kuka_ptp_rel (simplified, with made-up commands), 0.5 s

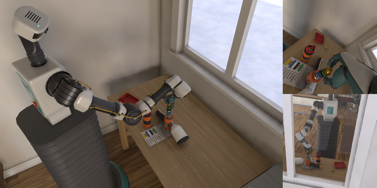R joints 40 20 68 52 -98 -69, 552 -292 240, -1 -1 -100, 34 94 -1, 37, tips 16 21 124, 24 73 125, 7 73 125, -10 41 60, -22 40 54. Torso joints 454. Base. Camera -226 -913 1213, 49 56 -66, 72 -69 -5

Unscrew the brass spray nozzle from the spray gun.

PTP_REL {A1 -14.60, A2 -7.60, A3 21.25, A4 -34.35, A5 16.26, A6 56.60}
GRIP(36.4)
SET_ring({ring_x 0.1, ring_y -0.7, ring_z 4.3})
SET_little({little_x 0.1, little_y -0.4, little_z 3.3})
